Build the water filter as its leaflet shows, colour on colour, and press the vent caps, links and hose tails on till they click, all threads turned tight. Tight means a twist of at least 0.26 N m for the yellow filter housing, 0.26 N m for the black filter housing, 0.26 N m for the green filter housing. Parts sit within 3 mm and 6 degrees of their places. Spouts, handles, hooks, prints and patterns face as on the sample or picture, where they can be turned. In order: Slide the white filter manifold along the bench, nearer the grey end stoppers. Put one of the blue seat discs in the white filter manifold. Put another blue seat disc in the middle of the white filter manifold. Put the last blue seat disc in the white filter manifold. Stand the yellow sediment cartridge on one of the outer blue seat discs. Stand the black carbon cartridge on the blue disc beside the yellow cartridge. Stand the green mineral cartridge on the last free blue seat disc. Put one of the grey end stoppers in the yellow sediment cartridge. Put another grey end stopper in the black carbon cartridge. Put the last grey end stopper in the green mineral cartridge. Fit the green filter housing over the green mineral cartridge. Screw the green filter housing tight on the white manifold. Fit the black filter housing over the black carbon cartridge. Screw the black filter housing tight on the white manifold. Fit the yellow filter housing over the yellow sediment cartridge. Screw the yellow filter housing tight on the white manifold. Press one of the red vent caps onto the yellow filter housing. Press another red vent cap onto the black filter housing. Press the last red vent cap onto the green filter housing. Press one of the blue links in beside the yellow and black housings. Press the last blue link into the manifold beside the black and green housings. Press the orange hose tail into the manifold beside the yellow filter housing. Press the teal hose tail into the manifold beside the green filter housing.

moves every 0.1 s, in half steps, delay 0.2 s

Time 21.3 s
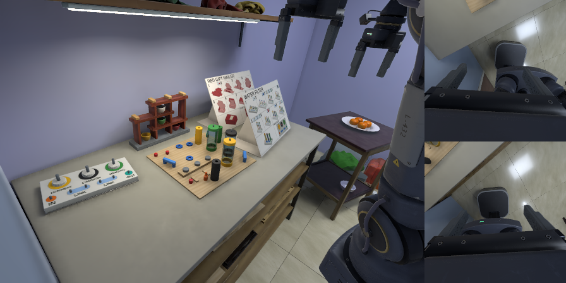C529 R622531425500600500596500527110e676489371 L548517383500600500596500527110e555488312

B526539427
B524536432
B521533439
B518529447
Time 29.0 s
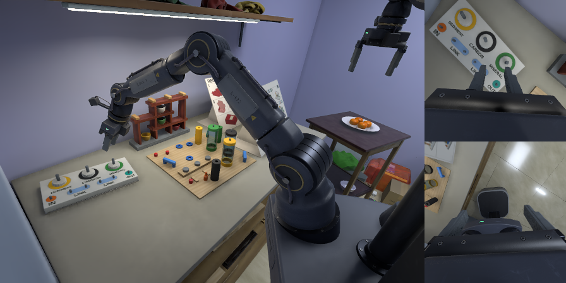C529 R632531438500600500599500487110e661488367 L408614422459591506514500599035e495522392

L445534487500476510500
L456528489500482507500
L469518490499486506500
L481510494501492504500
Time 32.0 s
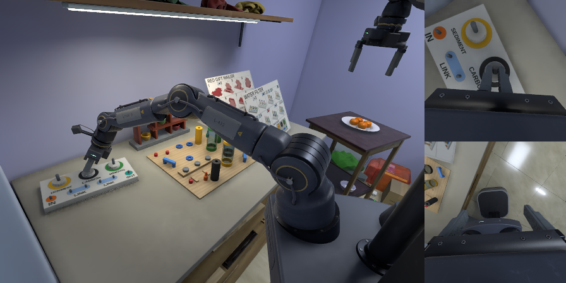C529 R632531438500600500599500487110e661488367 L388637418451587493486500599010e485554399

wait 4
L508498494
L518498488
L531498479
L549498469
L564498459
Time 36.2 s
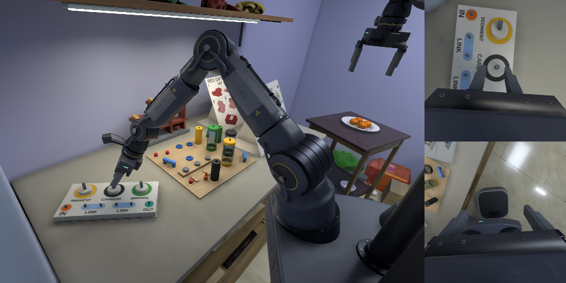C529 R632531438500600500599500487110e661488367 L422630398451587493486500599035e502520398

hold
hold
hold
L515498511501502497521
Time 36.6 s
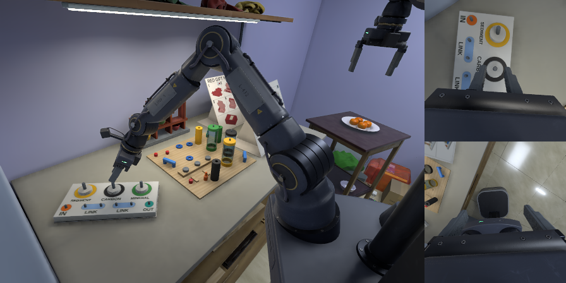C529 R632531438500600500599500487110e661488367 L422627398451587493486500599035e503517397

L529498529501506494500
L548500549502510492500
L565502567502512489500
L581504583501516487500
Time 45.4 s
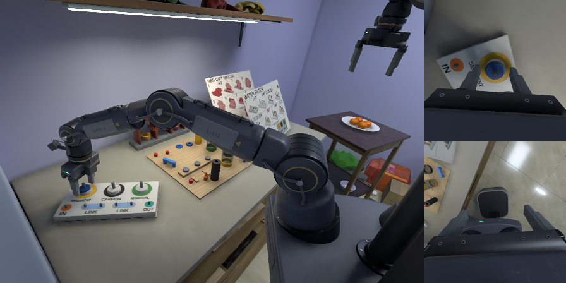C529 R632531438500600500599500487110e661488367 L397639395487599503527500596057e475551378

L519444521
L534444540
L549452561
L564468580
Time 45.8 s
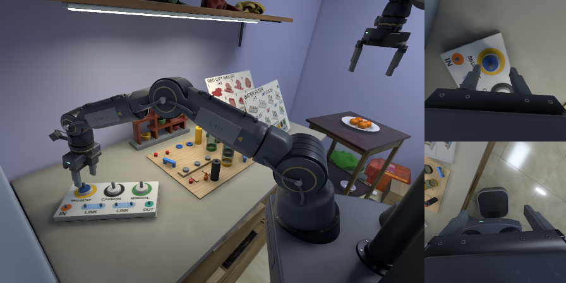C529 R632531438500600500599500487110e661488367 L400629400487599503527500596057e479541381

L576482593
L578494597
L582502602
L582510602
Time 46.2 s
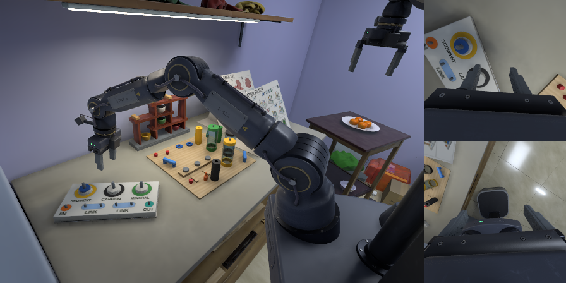C529 R632531438500600500599500487110e661489367 L413625416487599503527500596057e485533387

L579514598
L582518602
L579520598
L579520598
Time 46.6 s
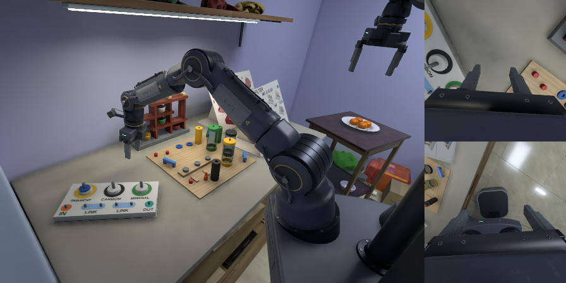C529 R632531438500600500599500487110e661488367 L429627438487599503527500596057e494530398

L578522597
L578522597
L578524597
L576522593
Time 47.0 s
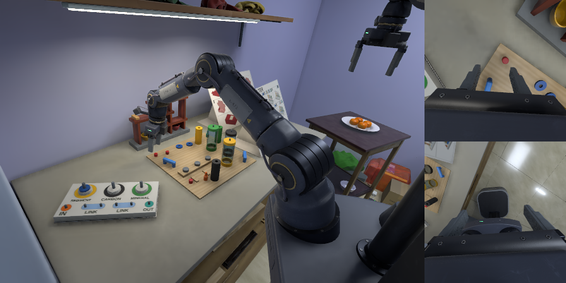C529 R632531438500600500599500487110e661488367 L446632459487599503527501596057e502533410

L568522582
L558520571
L547518558
L534516542
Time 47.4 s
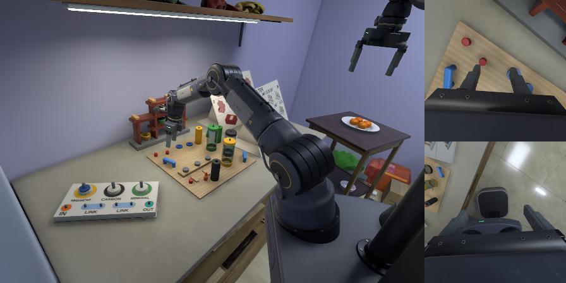C529 R632531438500600500599500487110e661488367 L461637478487599503527501596057e510541420

L524514525
L513508513
hold
hold
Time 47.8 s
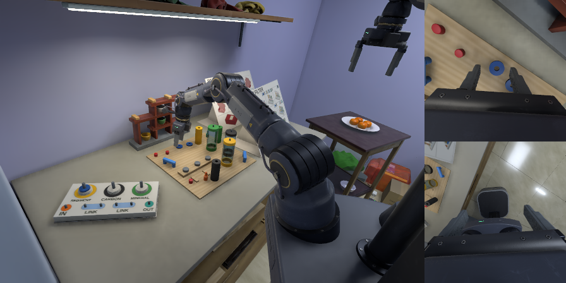C529 R632531438500600500599500487110e661488367 L467641486487599503527500596057e514549425

hold
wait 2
L503510498503502501500
L503522498
L502526496
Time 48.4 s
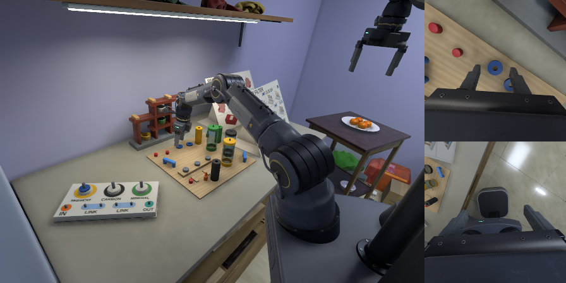C529 R632531438500600500599500487110e661488367 L467641486487599503527500596057e514550425

L501518497
L502508499
L502502499
hold
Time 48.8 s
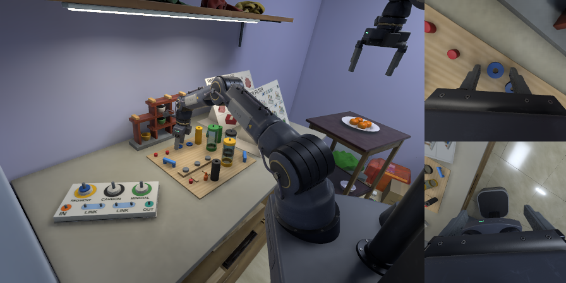C529 R632531438500600500599500487110e661488367 L467646486487599504528499596057e514552425

hold
L501496497500500500472
hold
hold
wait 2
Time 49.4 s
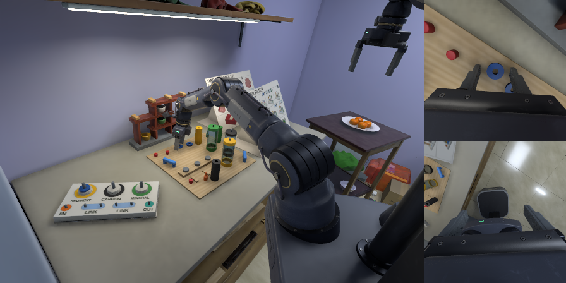C529 R632531438500600500599500487110e661488367 L467647486487599504528499596057e514553425

hold
hold
hold
L502490496
L500476493
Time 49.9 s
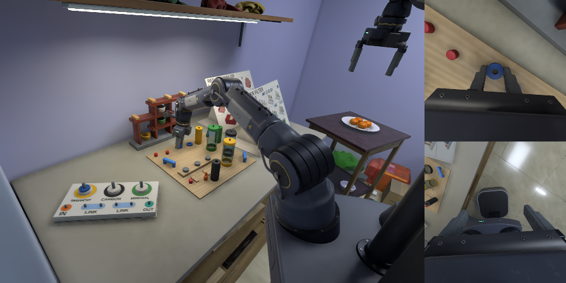C529 R632531438500600500599500487110e661488367 L467647486487599504528499596033e514553425

L491462477
L477456453
L461456425
L448458400
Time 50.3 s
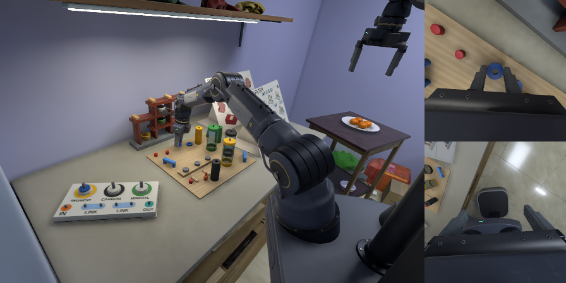C529 R632531438500600500599500487110e661488367 L466642483487599505528499596033e514548424

L441464385
L439470379
L440476381
L437476376
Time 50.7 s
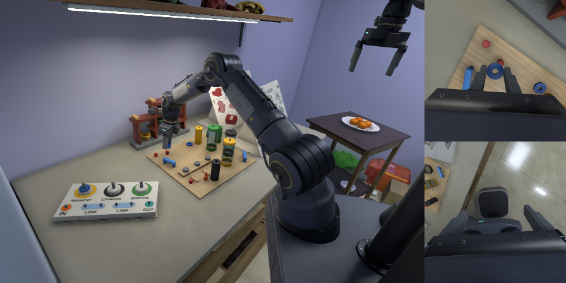C529 R632531438500600500599500487110e661488367 L454634463487599505528499596033e508533414

L438480380
L438482380
L437484376
L439484379
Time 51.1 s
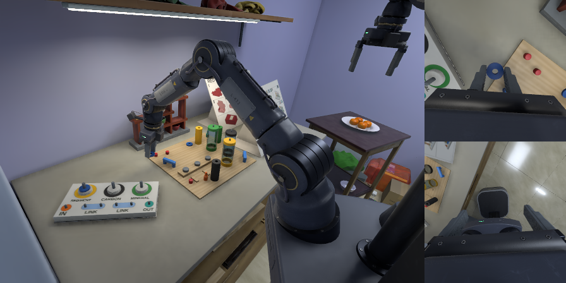C529 R632531438500600500599500487110e661488367 L439630435487599505528499596033e499523398

L442488387
L445492395
L452498409
L462504427498498501500
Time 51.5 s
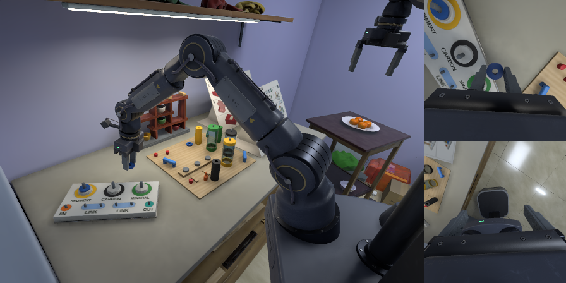C529 R632531438500600500599500487110e661488367 L428628413487599504528499596033e494521389

L473510443
L485512467500500500500
L493510483
hold
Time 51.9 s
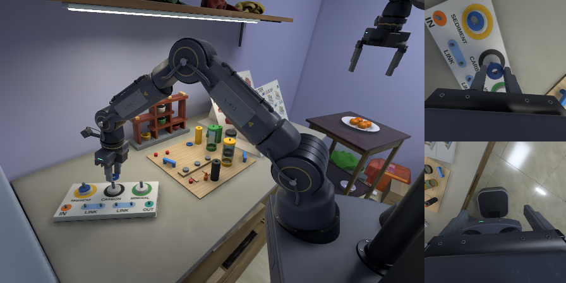C529 R632531438500600500599500487110e661489367 L421629400487599504527500596033e489522382

hold
L503498498
hold
hold
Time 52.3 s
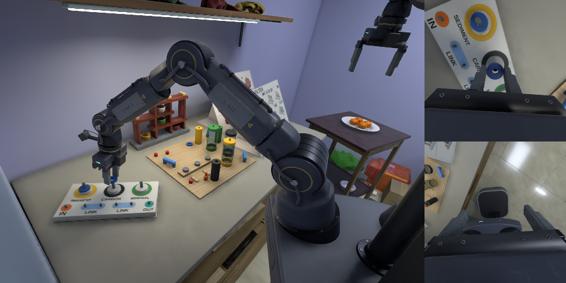C529 R632531438500600500599500487110e661489367 L420630398487599504527500596033e488524381

L502502499
L502508499
L502512499
L502514499
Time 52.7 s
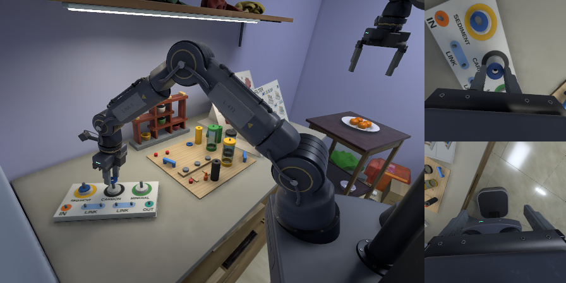C529 R632531438500600500599500487110e661488367 L420631398487599504527500596033e488524381

L502516499
L501518497
L501520497
L501520497501500502500
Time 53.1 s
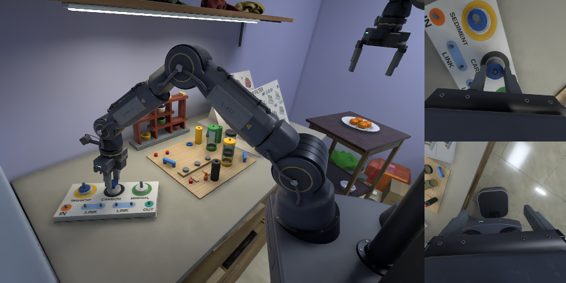C529 R632531438500600500599500487110e661488367 L420635398487599504527500596033e486526382

L502516499
L503510498
hold
hold
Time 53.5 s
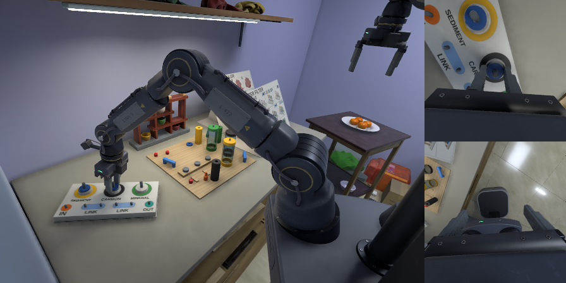C529 R632531438500600500599500487110e661488367 L420639399487599504527499596033e485528382

L501500497500500500523
hold
hold
hold
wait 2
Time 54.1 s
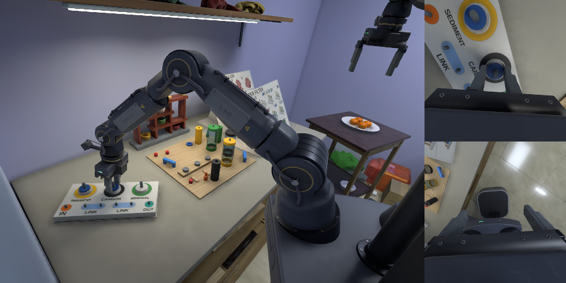C529 R632531438500600500599500487110e661488367 L420639398487599504527499596040e485529382

L502492499
L503478501
L506460505500498500500
L514448517499492498500
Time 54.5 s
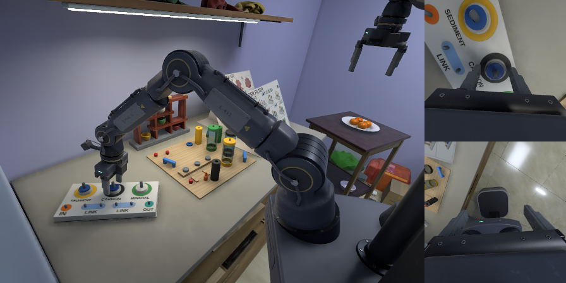C529 R632531438500600500599500487110e661489367 L420638399487599504527499596056e486528382

L525444534499486496500
L541452557498478494500
L553464578498470494500
L560480592500464493500
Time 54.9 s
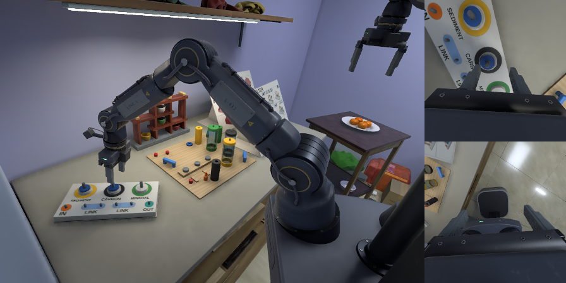C529 R632531438500600500599500487110e661488367 L423628404488599503520499598056e489523384

L564492597502462492500
L567504597500462490500
L568512599500462490500
L567516602502460492500
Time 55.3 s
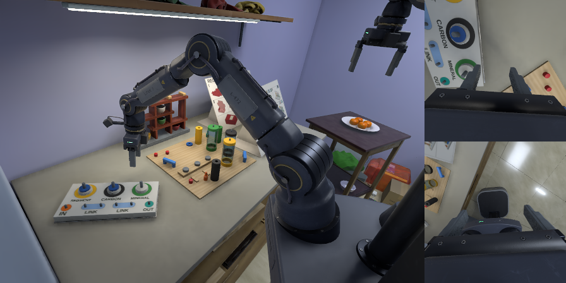C529 R632531438500600500599500487110e661489367 L436625423493600500494499600056e497521394

L567518602502460492500
L566522600503460491500
L568524604504460492500
L567524602504462492500
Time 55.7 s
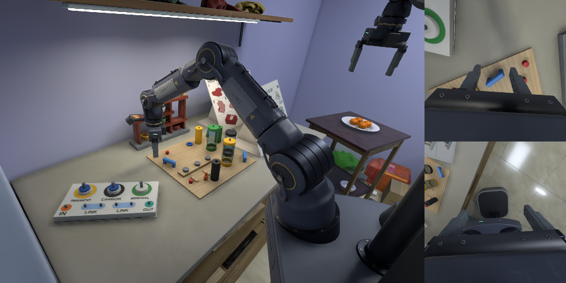C529 R632531438500600500599500487110e661488367 L452630448501600500463500593056e504528408

L567522602505462494500
L566524600507460493500
L564524601507460493500
L559522593505464494500
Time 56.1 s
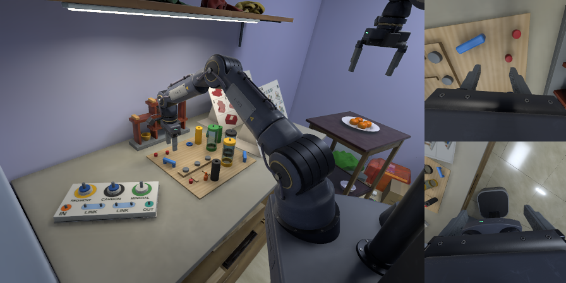C529 R632531438500600500599500487110e661488367 L464634467505600503441500581056e509535416

L553518585507468495500
L546514570505474497500
L537510554505480497500
L525506536503486498500
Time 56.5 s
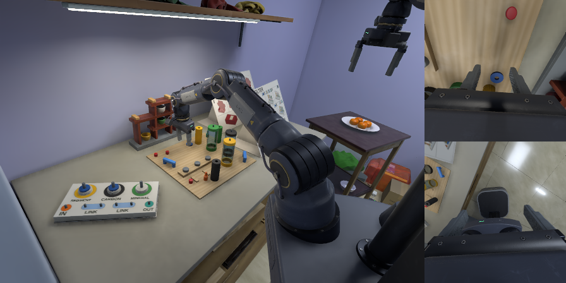C529 R632531438500600500599500487110e661488367 L477640488508599509422501562056e515549425

L516504523504490499500
L510502510503494501500
L504498502
hold
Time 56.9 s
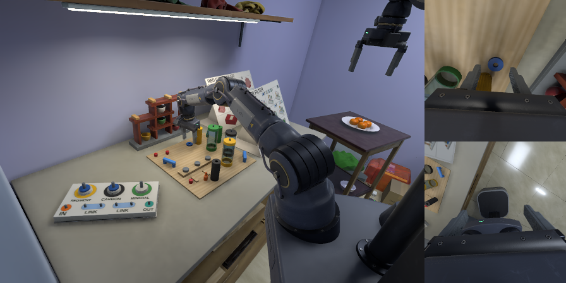C529 R632531438500600500599500487110e661488367 L480641494508599512417500556056e516553427

hold
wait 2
L501510497
L501522497
L501526497
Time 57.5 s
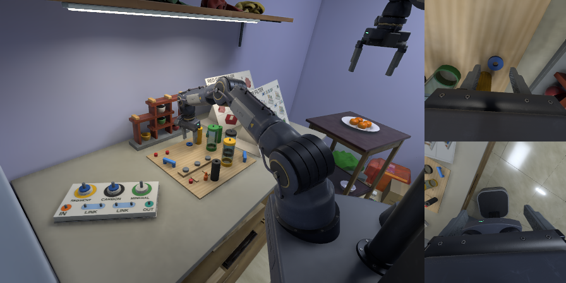C529 R632531438500600500599500487110e661488367 L480642494508599512417500556056e517554427

L501518497
L501508497
hold
hold
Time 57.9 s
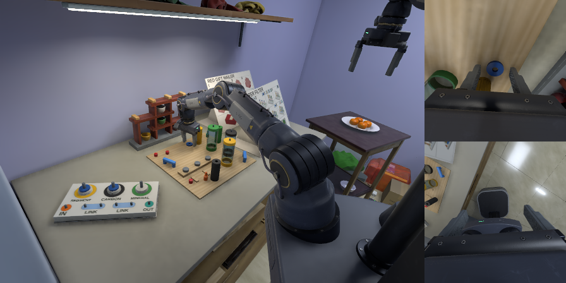C529 R632531438500600500599500487110e661488367 L480646494508599512417500556056e516557427

hold
L502496499501500502473
hold
hold
L502498496
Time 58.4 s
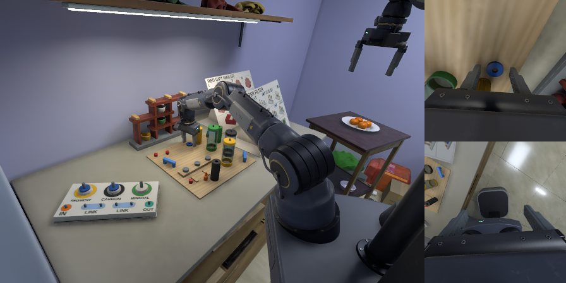C529 R632531438500600500599500487110e661488367 L480647494507599512417499556056e516557427

hold
hold
hold
hold
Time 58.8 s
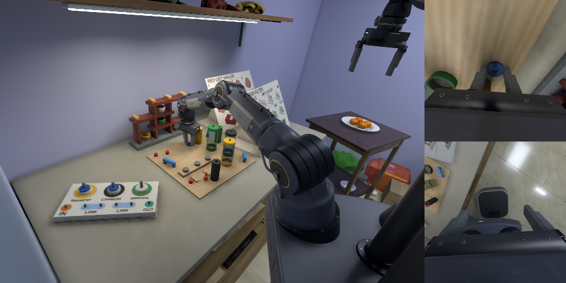C529 R632531438500600500599500487110e661488367 L480647494507599512417499556033e516556427

L501492494500500500495
L499480491
L493468476
L482462449
L472462420
L463464397
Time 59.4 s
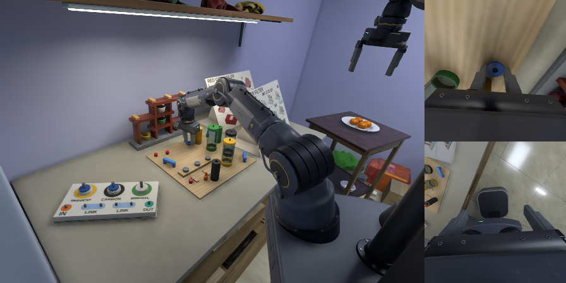C529 R632531438500600500599500487110e661488367 L479643492507599512417499556033e516552427

L456466382
L454470376
L455474373
L455476373
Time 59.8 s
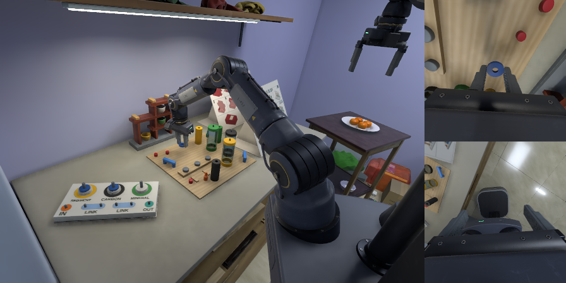C529 R632531438500600500599500487110e661488367 L472636473507599513417499556033e513534418

L453476375
L452478373
L455480373
L455482373
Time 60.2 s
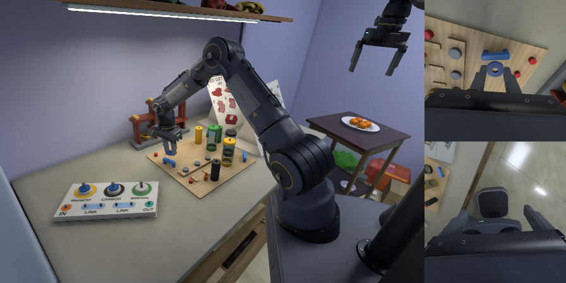C529 R632531438500600500599500487110e661488367 L462632446507599513417499556033e506522405

L456484380
L457490387
L465496406
L473502422
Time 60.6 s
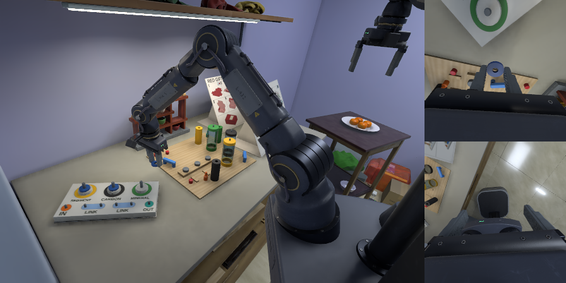C529 R632531438500600500599500487110e661488367 L452628420507599512417499556033e501516393

L482506445
L489512466
L495510482
L497504492
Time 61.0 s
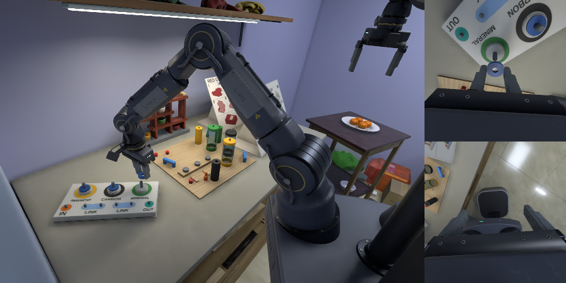C529 R632531438500600500599500487110e661489367 L445629404507599512417499556033e497516386

hold
hold
hold
L502502499
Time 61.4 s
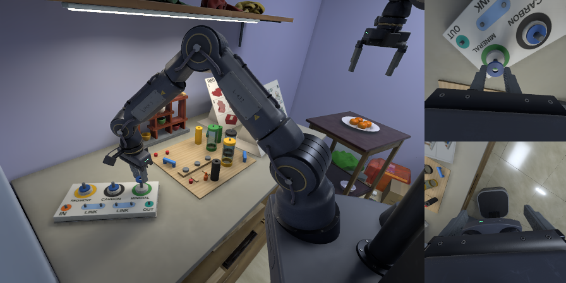C529 R632531438500600500599500487110e661489367 L444630402507599512417499556033e495517386

L503508501499500498500
L503512501
L502514499
L501518497
L501520497
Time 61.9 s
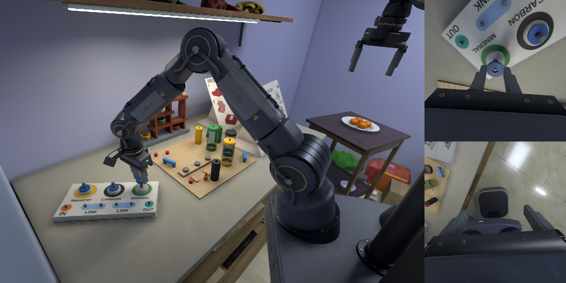C529 R632531438500600500599500487110e661488367 L445632402508599511417500556033e494519387

L503520498
L502520499
L502516499
L502510499
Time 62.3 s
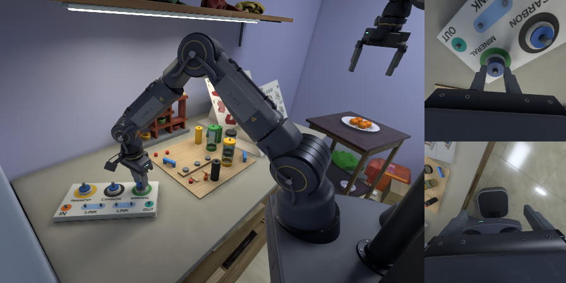C529 R632531438500600500599500487110e661488367 L445636402508599512417500556033e493521387

hold
hold
hold
hold
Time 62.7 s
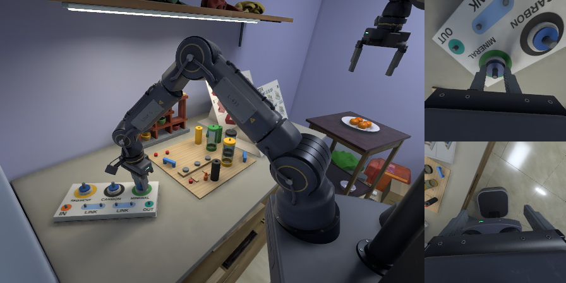C529 R632531438500600500599500487110e661488367 L445639402508599512417500556033e492522388

L501500497500500500525
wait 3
L502498499
hold
L503490501500502500500
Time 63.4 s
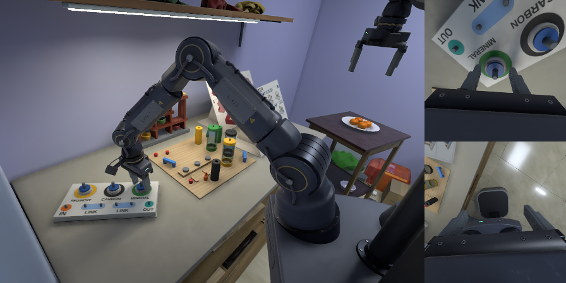C529 R632531438500600500599500487110e661489367 L444639402508599512417500556058e492523388

L505480504498504501500
L512472518497508502500
L523468537497516502500
L532468558495524503500
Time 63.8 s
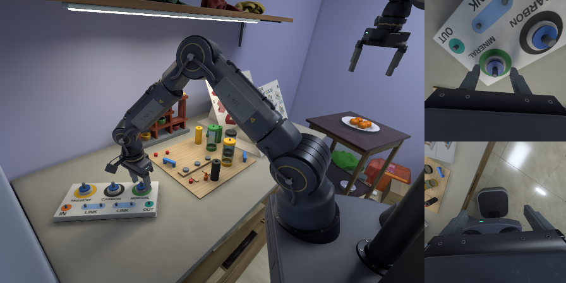C529 R632531438500600500599500487110e661488367 L445637403508599511418500557058e494521389

L538470573495530506500
L543472584493534507500
L543474584494536509500
L545476588494538509500
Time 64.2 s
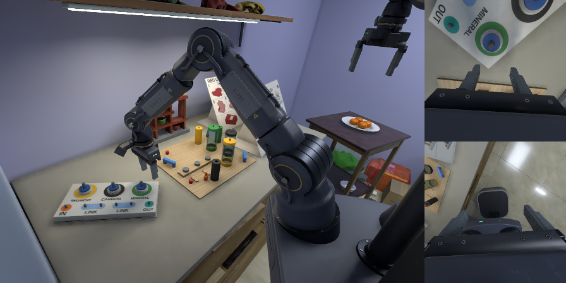C529 R632531438500600500599500487110e661488367 L452631417506600506430500571058e502517395

L544478589494538509500
L544478589494536509500
L545480590495536511500
L544480589498536511500
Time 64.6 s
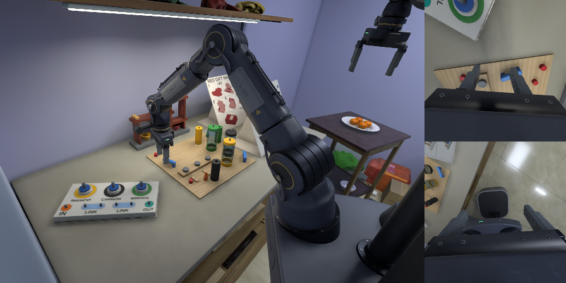C529 R632531438500600500599500487110e661488367 L459627433501600500449500586058e508516400

L545480590498538511500
L544480589498536511500
L545482590498536511500
L543484592500536510500
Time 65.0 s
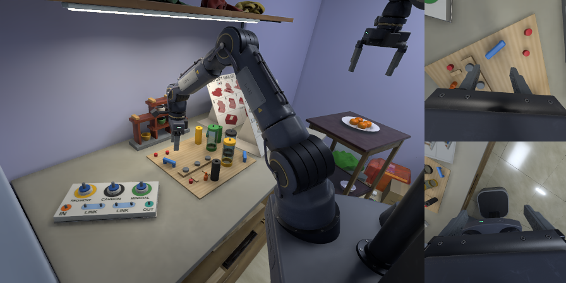C529 R632531438500600500599500487110e661488367 L468623452493600498473500596058e516517408

L542484590500536510500
L542486590501536512500
L546486592502538511500
L543488587502536511500
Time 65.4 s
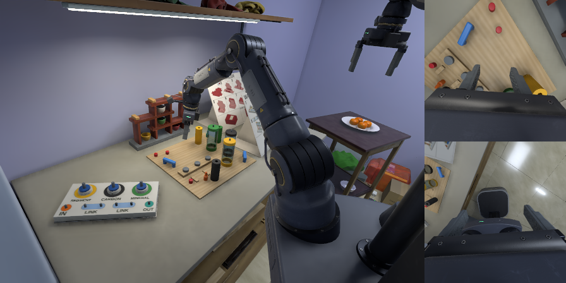C529 R632531438500600500599500487110e661488367 L477620471486599500499500600058e523521416

L537492579502532511500
L532498565503526508500
L526502552503522505500
L520504540503516505500
